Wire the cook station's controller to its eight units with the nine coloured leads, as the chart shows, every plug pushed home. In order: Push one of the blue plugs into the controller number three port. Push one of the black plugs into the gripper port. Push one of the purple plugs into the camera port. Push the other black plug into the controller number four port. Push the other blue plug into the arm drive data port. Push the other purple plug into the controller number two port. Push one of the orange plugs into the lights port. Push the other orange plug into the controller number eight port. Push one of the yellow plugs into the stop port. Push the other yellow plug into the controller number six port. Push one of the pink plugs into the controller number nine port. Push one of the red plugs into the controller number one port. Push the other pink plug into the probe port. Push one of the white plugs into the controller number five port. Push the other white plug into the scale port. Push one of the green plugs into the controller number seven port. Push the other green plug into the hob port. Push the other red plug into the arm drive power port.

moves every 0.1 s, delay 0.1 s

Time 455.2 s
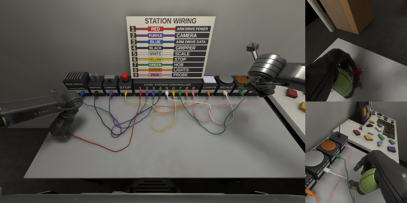C551 R603597347497594534600500509015t515525624i515568626m506543574r490540566l479539560e626542268 L387643321477596517557499582000t518465605i519443607m506457572r490460563l479461557e377562279 E500551

L498471528505527495500m500500497
L498481530505529494500m500500497r500500497l500500498
L497490530504529493500m500500497r500500497l500500498
L497496530503529492500
L497501531503529492500t501485492m500500497r500499498l500499498
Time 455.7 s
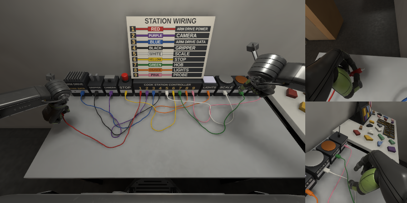C551 R603597347497594534600500509015t515525624i515568626m506543574r490540566l479539560e626542268 L386631336499595530587486547000t518465605i519443607m506457567r490460559l479461554e372556273 E500551

L496506532503529492500
L494512534501527493500e502500504
L490516535501524493500m500499498r499499499l500499499e506501513
L487514529501516496500e507504514
L486510519501507498500
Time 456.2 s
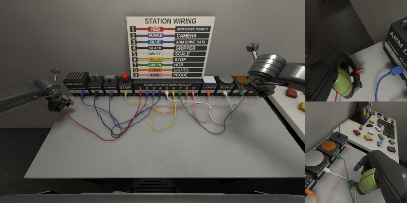C551 R603597347497594534600500509015t515525624i515568626m506543574r490540566l479539560e626542268 L385636354528593524596472499000t518464606i519443607m506456564r490459557l479459552e373556274 E500551

L492505509m500499500r500499499l500499500
L497501502
hold
hold
L500499505500499501500
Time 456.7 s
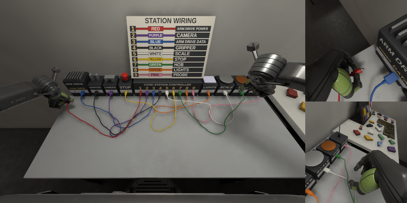C551 R603597347497594534600500509015t515525624i515568626m506543574r490540566l479539560e626542268 L381639360531592523595470492000t518464606i519443607m506455563r490458556l478458551e375557276 E500551

L500500511500497500500
L500500516499496500500
L500500518499496500500
L500499518500496500500
L499499517500496500500
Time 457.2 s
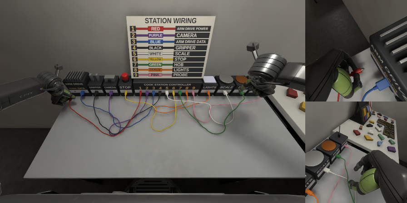C551 R603597347497594534600500509015t515525624i515568626m506543574r490540566l479539560e626542268 L381639366530592523595470497000t518464606i519443607m506455563r490457556l478458551e379559283 E500551

L499499514
L500499511
L500499507
L500499505
L500499504
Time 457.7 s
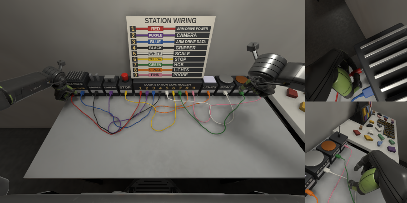C551 R603597347497594534600500509015t515525624i515568626m506543574r490540566l479539560e626542268 L381639374529593524595470501000t518464606i519443607m506455563r490457556l478458551e384560289 E500551

L500498504
L500498503
hold
hold
hold
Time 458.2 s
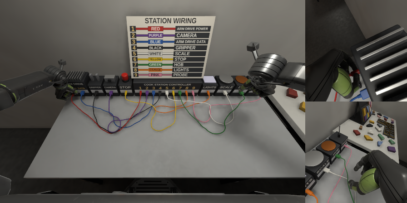C551 R603597347497594534600500509015t515525624i515568626m506543574r490540566l479539560e626542268 L381640375529593524595470501000t517464606i519443607m506455563r490457556l478458551e385561291 E500551

L500498506498494500500
L501498510497489500500
L502498513498489500500
L502497514500492500500
L501498510
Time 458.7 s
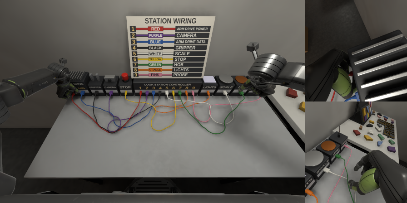C551 R603597347497594534600500509015t515525624i515568626m506543574r490540566l479539560e626542269 L381640378526593524595470513000t514464605i519443607m506455563r490457556l478458551e390562297 E500551

L501498507
L500498501501505499500
L499498496501510499500
L499498496500508500500
hold
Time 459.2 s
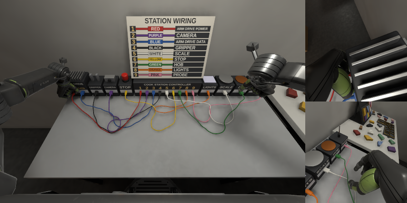C551 R603597347497594534600500509015t515525624i515568626m506543574r490540566l479539560e626542269 L381639378527593524595470510000t514464605i519443607m506455563r490457556l478458551e389562295 E500551

hold
hold
Lt503489494i502512493
Lt501496498i501504498
L500498499t500501500i499499500
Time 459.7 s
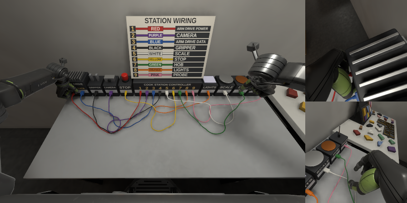C551 R603597347497594534600500509015t515525624i515568626m506543574r490540566l479539560e626542268 L381639377528593523595470508000t515464605i520443608m506455563r490457556l478458551e389561294 E500551

Lt499503500i497497499
Lt500505500i499495499
Lt501507500i498492500m500501505r500500503l501502503
Lt502504501m500502507r500501504l500501503
Li499497501m500502508r500502507l500502505
